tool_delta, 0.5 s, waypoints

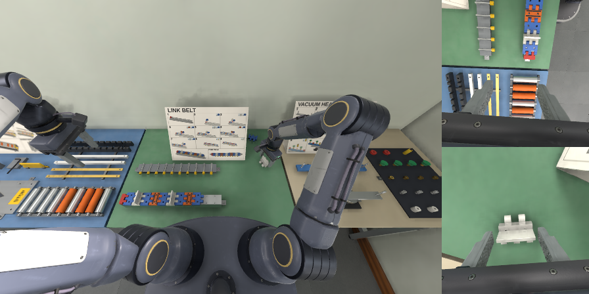R 250 702 439, 0 100 0, -45 0 89, 67. L -438 400 273, 0 100 0, -4 0 -100, 67. Base. Head 0 53. Camera 740, 0 80 60, 100 0 0

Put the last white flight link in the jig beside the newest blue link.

R501501521 L500500500 B500500500 E501499
